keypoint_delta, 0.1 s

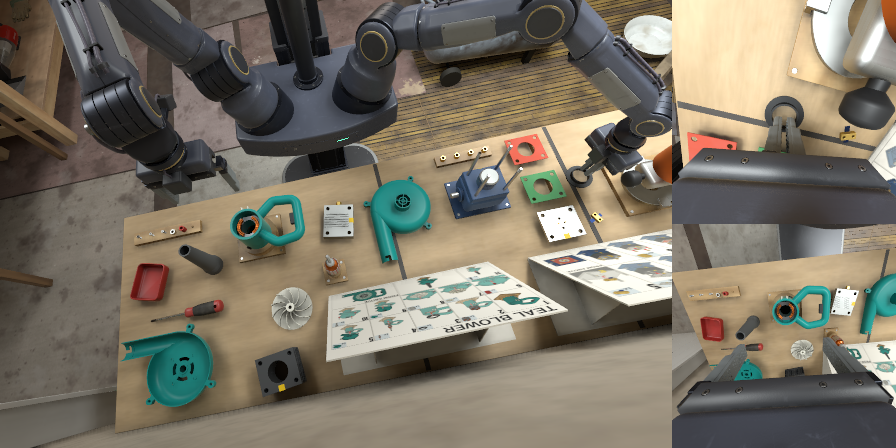R -310 552 280, 0 100 -1, 98 1 18, 110. L 578 845 439, 0 100 0, 35 0 -94, 6. Base. Camera 888, -10 93 34, 99 10 0

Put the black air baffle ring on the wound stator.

R500500500 L501509500499500495495500503 B500500500
